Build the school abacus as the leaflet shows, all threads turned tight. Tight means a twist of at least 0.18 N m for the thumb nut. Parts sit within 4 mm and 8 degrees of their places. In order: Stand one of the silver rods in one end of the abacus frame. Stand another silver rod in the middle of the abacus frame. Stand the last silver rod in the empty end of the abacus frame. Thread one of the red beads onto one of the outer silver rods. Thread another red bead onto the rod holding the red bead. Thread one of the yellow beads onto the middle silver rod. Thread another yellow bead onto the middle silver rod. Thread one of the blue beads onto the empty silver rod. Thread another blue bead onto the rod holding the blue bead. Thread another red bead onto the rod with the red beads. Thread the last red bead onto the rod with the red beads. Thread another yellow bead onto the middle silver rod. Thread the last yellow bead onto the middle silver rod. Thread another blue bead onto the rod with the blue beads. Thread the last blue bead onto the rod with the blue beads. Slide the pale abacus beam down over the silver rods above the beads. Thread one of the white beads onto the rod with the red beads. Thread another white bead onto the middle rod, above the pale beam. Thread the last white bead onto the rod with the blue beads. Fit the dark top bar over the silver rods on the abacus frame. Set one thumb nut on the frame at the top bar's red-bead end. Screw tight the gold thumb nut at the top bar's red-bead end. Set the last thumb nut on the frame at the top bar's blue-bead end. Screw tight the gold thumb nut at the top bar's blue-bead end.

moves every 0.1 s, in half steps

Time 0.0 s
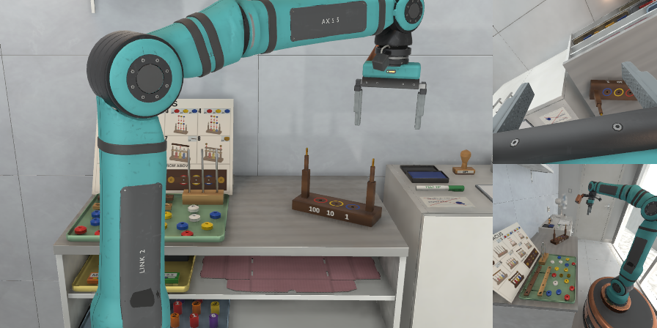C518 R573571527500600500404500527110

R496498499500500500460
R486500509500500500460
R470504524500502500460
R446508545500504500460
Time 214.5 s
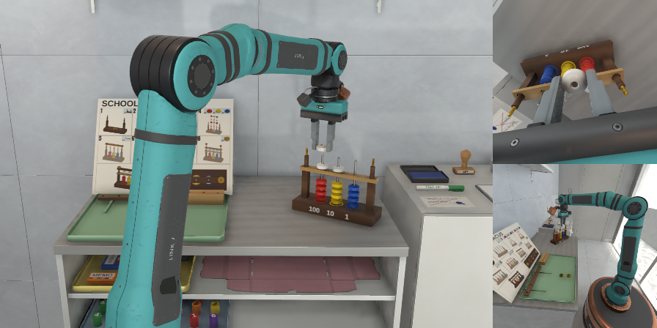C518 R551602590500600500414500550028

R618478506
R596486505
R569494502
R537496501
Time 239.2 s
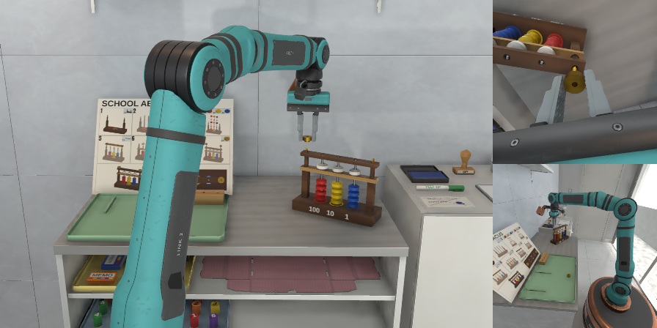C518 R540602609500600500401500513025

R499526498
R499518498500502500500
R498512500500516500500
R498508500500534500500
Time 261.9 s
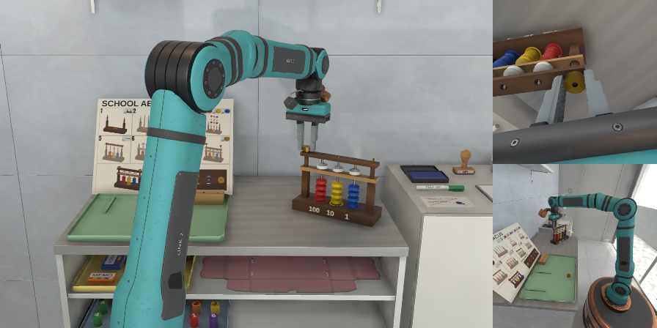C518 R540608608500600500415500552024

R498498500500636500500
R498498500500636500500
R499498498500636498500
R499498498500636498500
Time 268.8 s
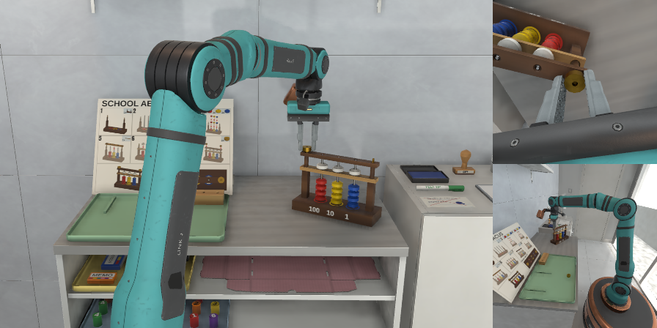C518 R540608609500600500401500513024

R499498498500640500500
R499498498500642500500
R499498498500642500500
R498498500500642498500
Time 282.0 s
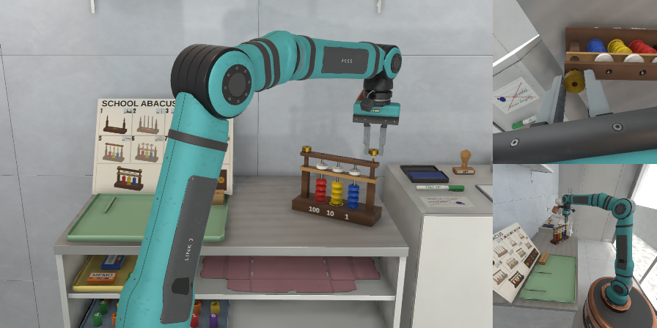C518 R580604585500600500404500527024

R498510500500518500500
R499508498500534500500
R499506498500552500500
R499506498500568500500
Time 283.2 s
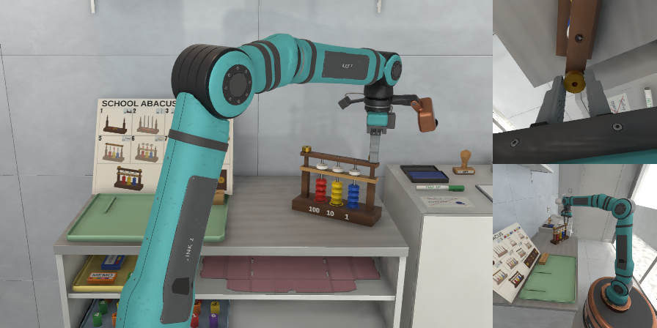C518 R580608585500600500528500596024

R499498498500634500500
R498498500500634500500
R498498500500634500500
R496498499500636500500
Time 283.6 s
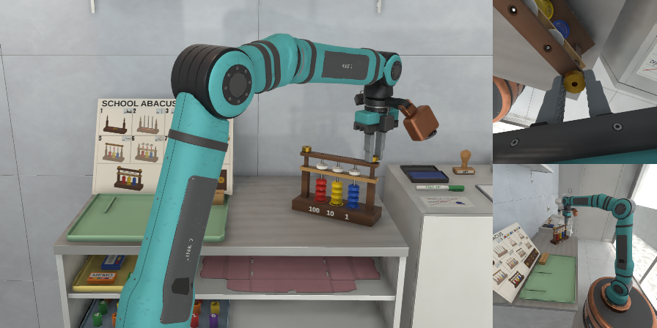C518 R580608585500600500588500547024

R496498499500636500500
R497498497500632500500
R497498497500616500500
R497498497500594500500
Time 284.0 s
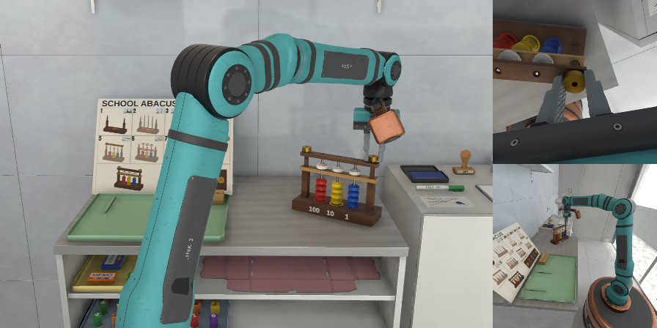C518 R580608585500600500596500472024

R499498498500558500500
R498498500500528500500
hold
hold
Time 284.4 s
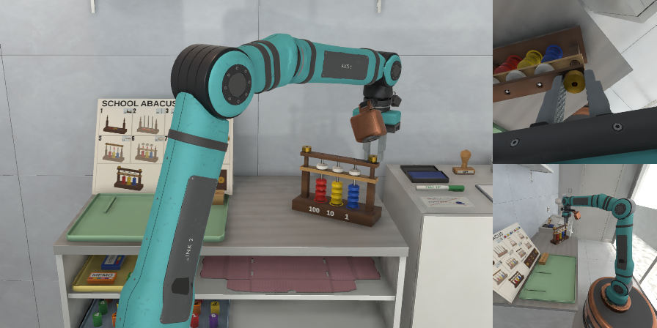C518 R580608585500600500586500448024

hold
R499498498500472500510
R499498498500442500500
R499498498500406500500
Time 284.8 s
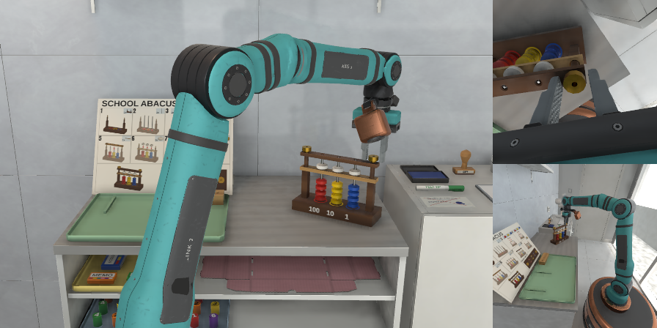C518 R580608585500600500592500460034

R496496499500384500500
R496496499500370500500
R498496500500366500500
R498496500500364498500
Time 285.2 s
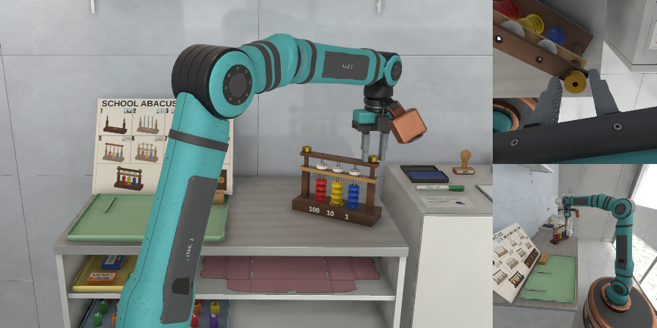C518 R580608585499600500595501531034

R498496500500364498500
R496496499500364498500
R498496500500364500500
R498498500500364500500
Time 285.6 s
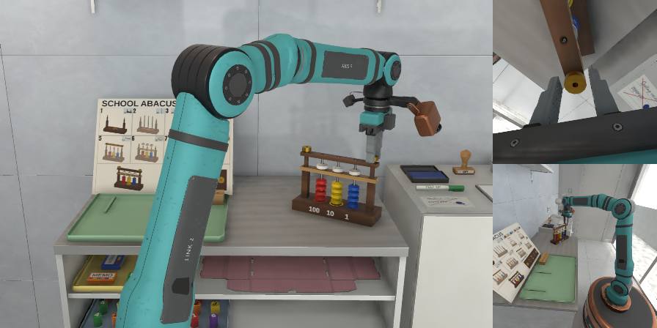C518 R580608585500600499543501590034

R498498500502364500500
R497498497502364500500
R497496497502364500500
R499496498500364500500
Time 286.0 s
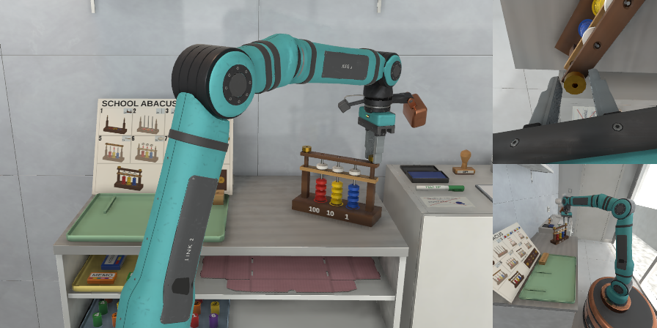C518 R580608585500600500464500593034

R498496500500364500500
R498496500502364500500
R498496500502364500500
R499496498502364500500
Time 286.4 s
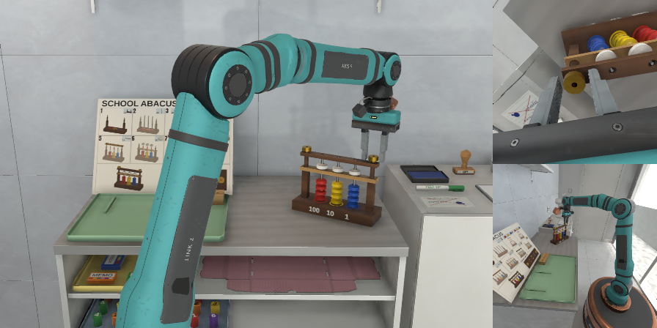C518 R580608585500600500408500539034

R499498498500364500500
R499498498500364500500
R498498500500364500500
R498496500500364500500
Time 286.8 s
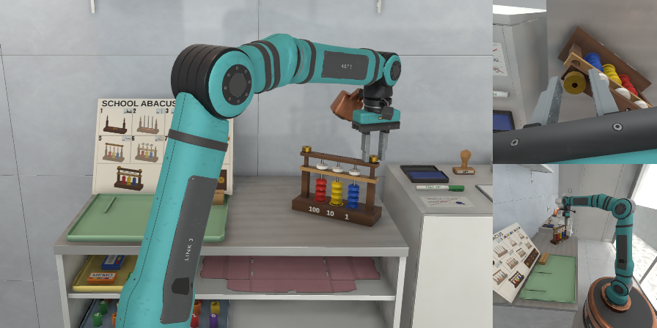C518 R580608585500600500408500460034

R496496499500364500500
R496496499500364500500
R497496497500364502500
R499498498500364502500
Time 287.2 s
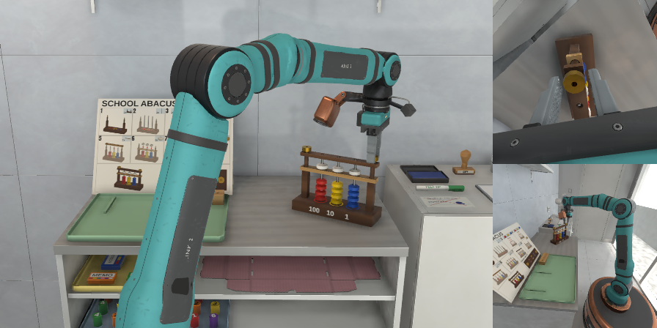C518 R580608585500600500466500406034

R499498498500364500500
R498498500500374500500
R498496500500390498500
R498496500498422500500
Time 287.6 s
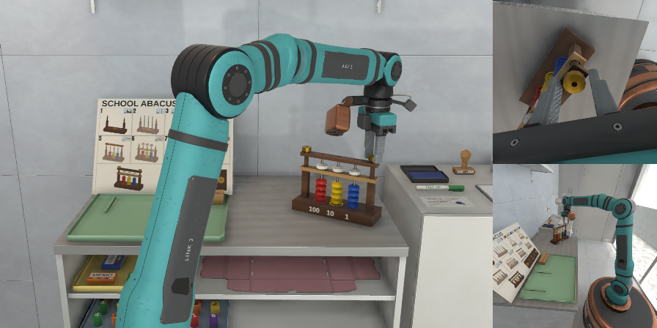C518 R580608585499600501540501408034

R498496500498458500466
hold
hold
hold
hold
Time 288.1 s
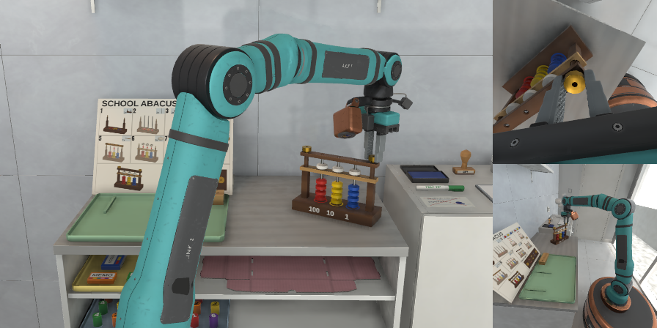C518 R580608585499600500556500417024

R498498500500518498500
R498498500500544498500
R498498500500578500500
R498498500500608500500
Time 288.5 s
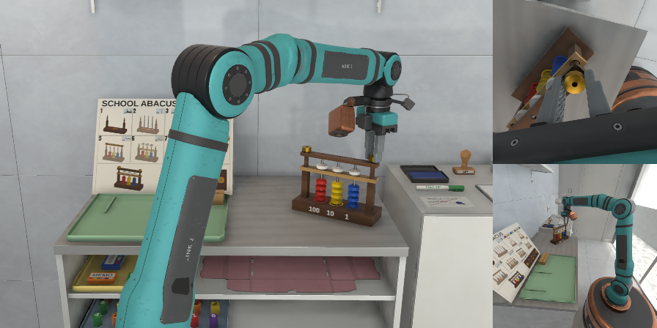C518 R580608585500600500537500407024

R499498498500626500500
R499498498500634500500
R499498498500634500500
R499498498500636500500
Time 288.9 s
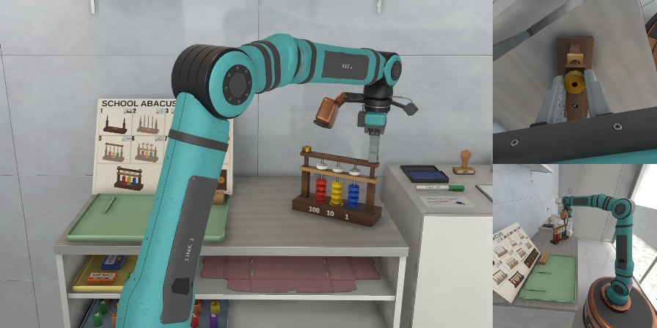C518 R580608585500600500462500407024

R499498498500636500500
R499498498500636500500
R497498497500636500500
R497498497500636500500
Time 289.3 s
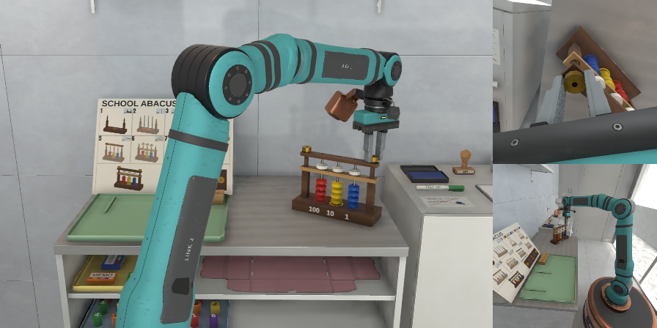C518 R580608585500600500407500463024

R497498497500636500500
R497498497500636500500
R497498497498636500500
R497498497498636500500
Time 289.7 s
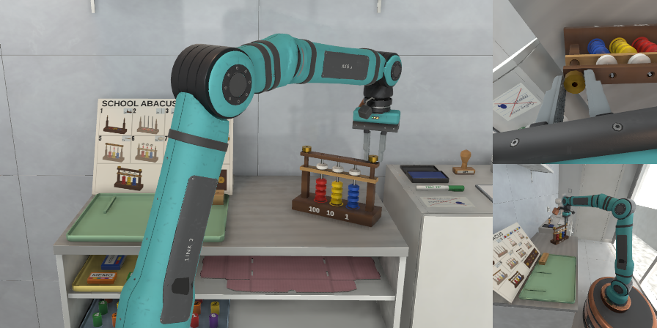C518 R580608585500600500409500542024

R497498497500636500500
R497498497500636500500
R497498497500636500500
R496498499500636500500
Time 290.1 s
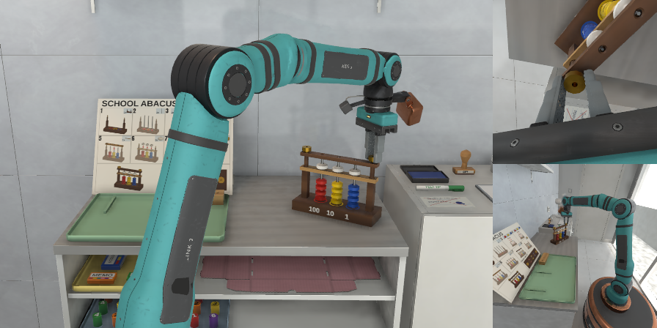C518 R580608585500600500468500595024

R496498499500636500500
R496498499500636500500
R496498499500636500500
R496498499500636500500
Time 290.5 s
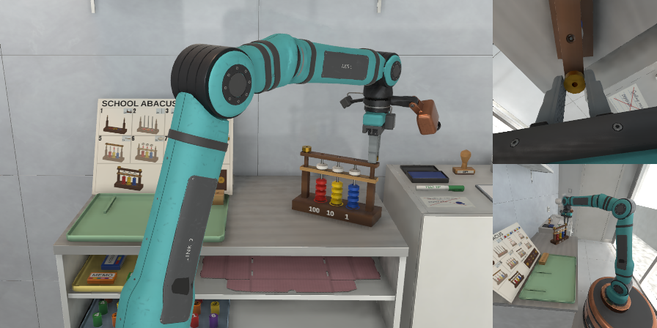C518 R580608585500600500546500589024

R496498499500636500500
R496498499500636502500
R496498499500638502500
R498498500500638500500
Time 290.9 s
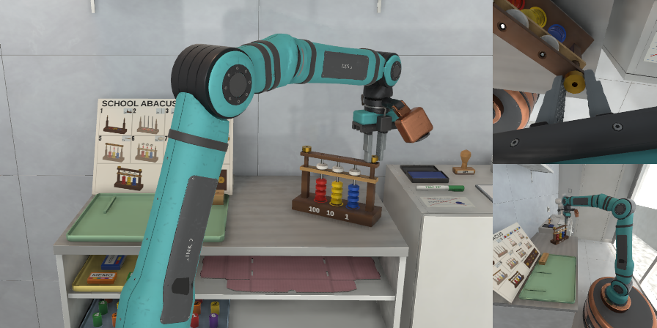C518 R580608585500600500596500527024

R496498499500632500500
R496498499500616500500
R496498499500592500500
R498498500500556500500
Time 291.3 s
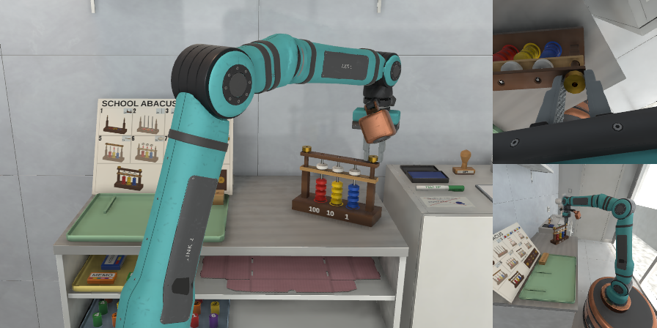C518 R580608585500600500591500458024

R498498500500526500500
hold
hold
hold
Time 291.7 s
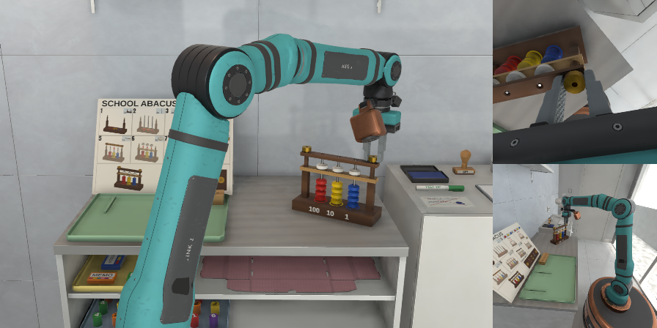C518 R580608585500600500585500448024

R498498500500472500510
R496498499500442500500
R497496497500406500500
R497496497500384500500
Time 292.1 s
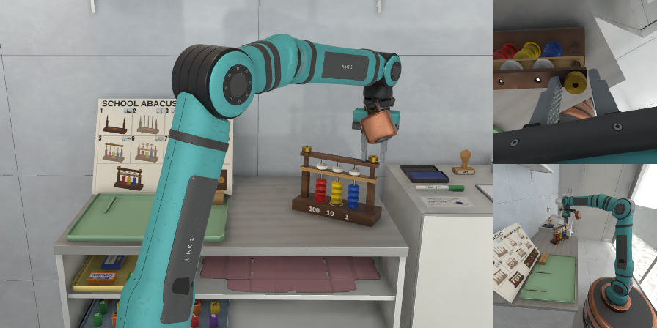C518 R580608585500600500596500473034

R499496498500370500500
R498496500500364500500
R498496500500364500500
R498496500502364499500
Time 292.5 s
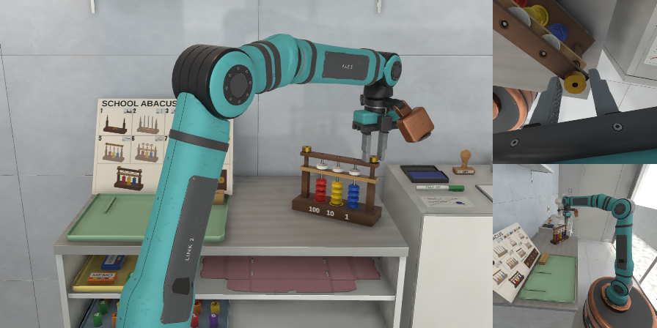C518 R580608585499600499587501549034

R499496498502364499500
R499496498502364499500
R497496497500364500500
R496496499500364500500
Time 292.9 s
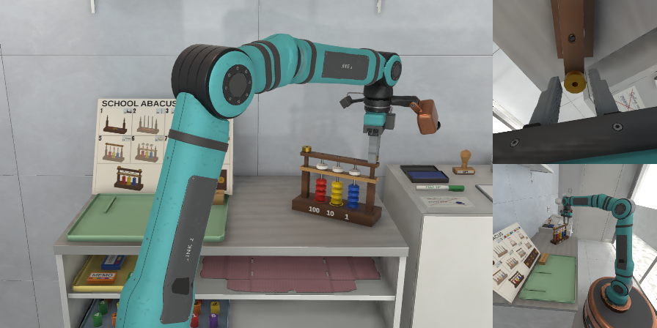C518 R580608585500600500524500597034

R498496500500364500500
R498496500502364500500
R499496498502364500500
R499498498502364500500
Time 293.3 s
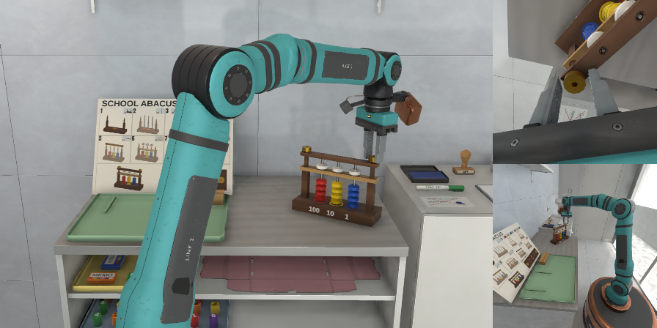C518 R580608585500600500446500584034

R499498498500364498500
R498498500500364500500
R496496499500364500500
R498496500500364500500
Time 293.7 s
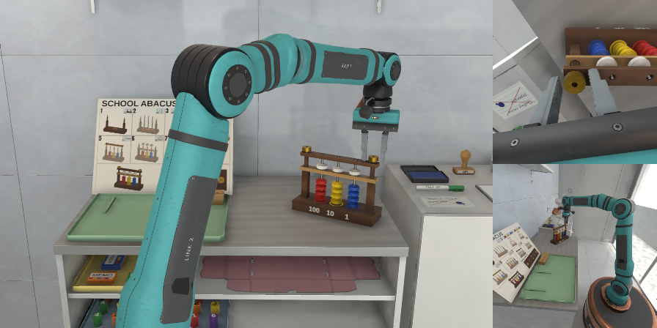C518 R580608585500600500402500519034

R499496498502364500500
R499496498500364500500
R499496498500364502500
R496498499500364500500
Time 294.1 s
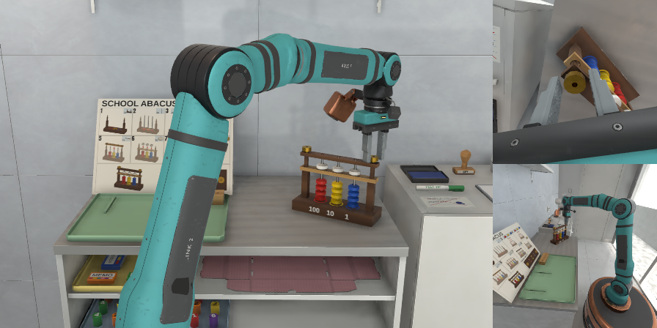C518 R580608585500600500418500442034

R498498500500364500500
R496498499500364500500
R498496500500364500500
R498496500498364500500
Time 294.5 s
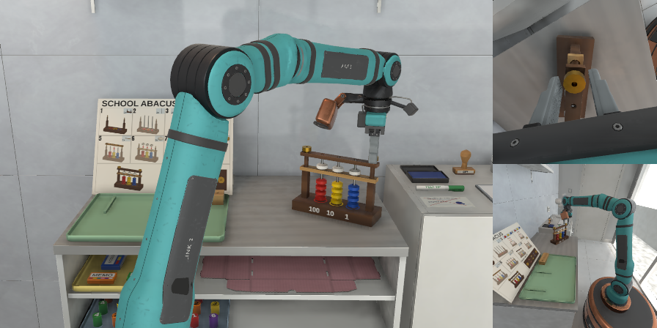C518 R580608585500600501486501401034

R499496498498374500500
R497496497498390500500
R496498499500422500500
R498498500500456500466
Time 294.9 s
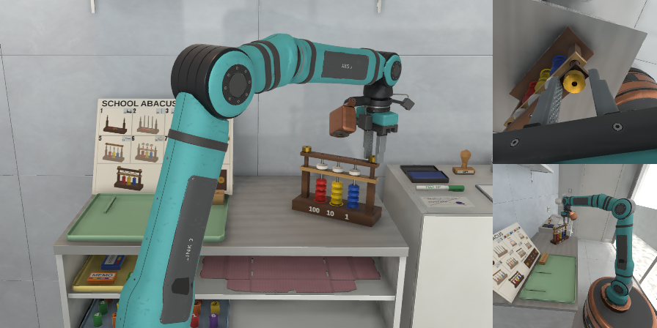C518 R580608585500600500550500414034

hold
hold
hold
hold
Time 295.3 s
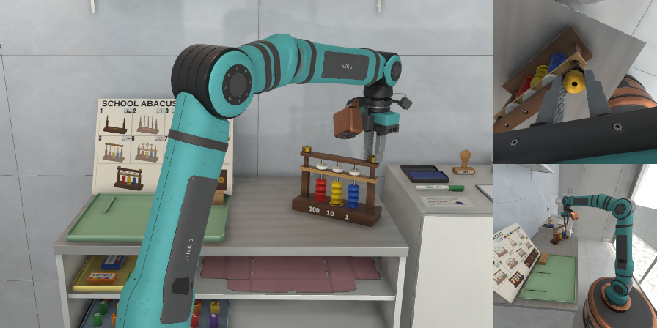C518 R580608585500600500557500418024

R498496500500518500500
R498496500500546500500
R498496500500580500500
R499496498500608500500
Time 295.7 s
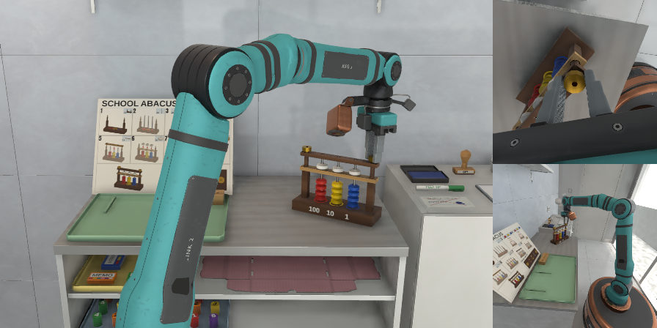C518 R580608585500600500529500404024

R499496498500626500500
R499496498500632500500
R499496498500636500500
R499496498500636500500
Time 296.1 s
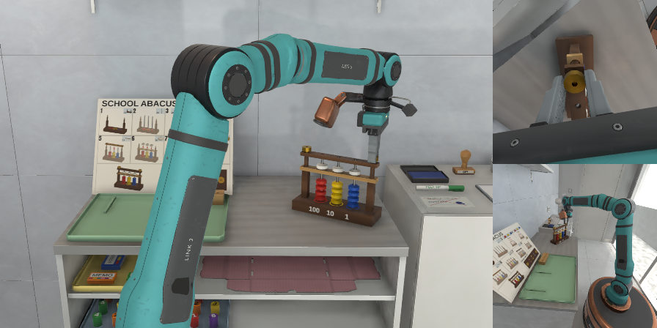C518 R580608585500600500453500412024

R499496498500636500500
R499496498500636500500
R499496498500636500500
R497496497500636500500
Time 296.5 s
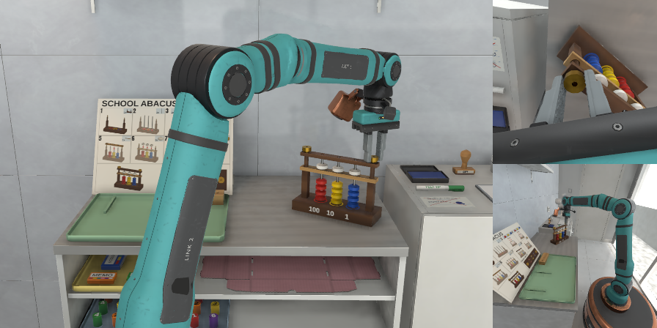C518 R580608585500600500404500473024

R497496497500636500500
R497496497500636500500
R497496497500636500500
R497496497500636500500
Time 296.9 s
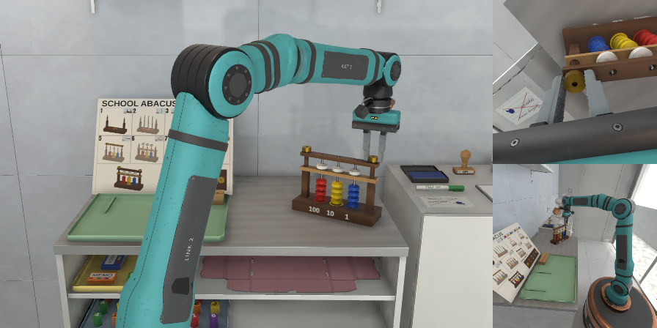C518 R580608585500600500414500551024

R497496497500636500500
R497496497500636500500
R497496497500636500500
R497496497500636500500
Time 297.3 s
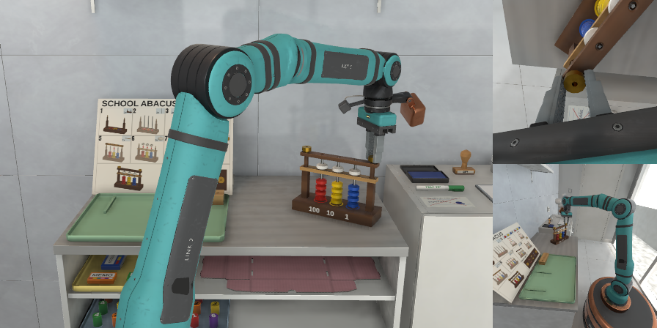C518 R580608585500600500477500597024

R496496499500636500500
R496496499500636500500
R496496499500636500500
R496496499500636500500
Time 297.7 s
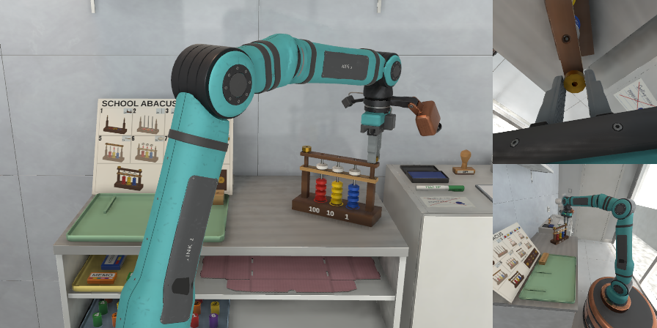C518 R580608585500600500555500584024

R496496499500636500500
R496496499500636500500
R496496499500638500500
R498496500500638500500
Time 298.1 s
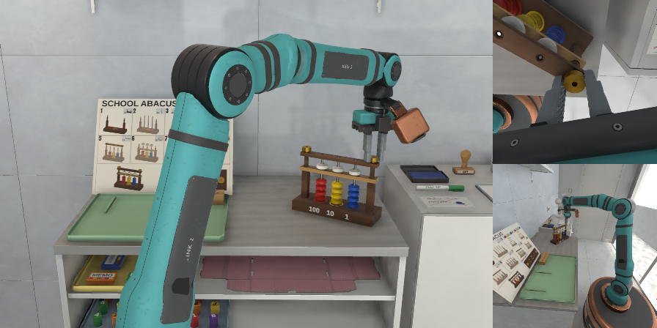C518 R580608585500600500598500518024

R498496500500632500500
R498496500500616500500
R498496500500592500500
R498496500500556500500
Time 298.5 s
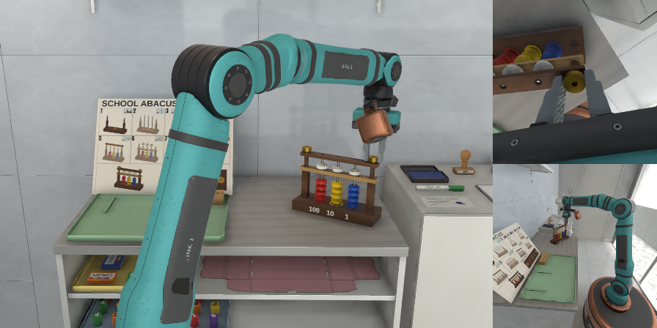C518 R580608585500600500589500454024

R498496500500526500500
hold
hold
hold
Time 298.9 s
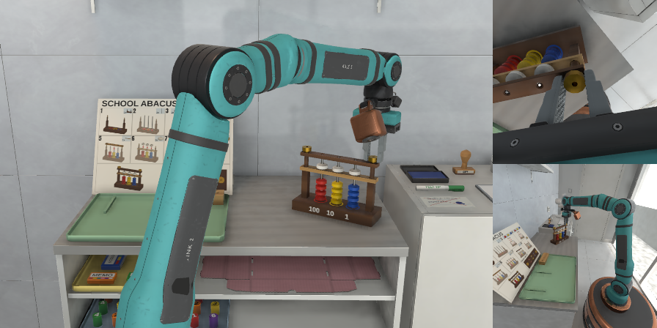C518 R580608585500600500586500448024

R498496500500472500510
R498496500500442500509
R498496500500406500500
R496498499500384500500
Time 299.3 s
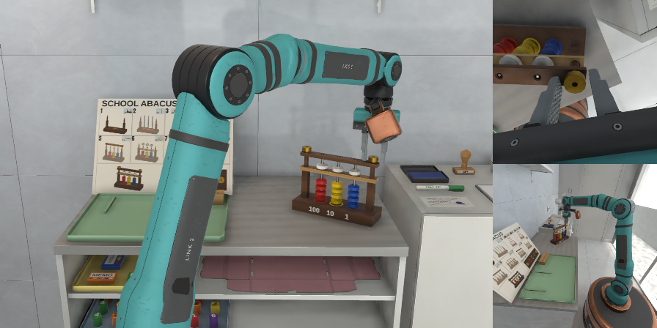C518 R580608585499600500598500482034

R496498499500370498500
R496496499502364499500
R499496498502364500500
R499496498500364500500
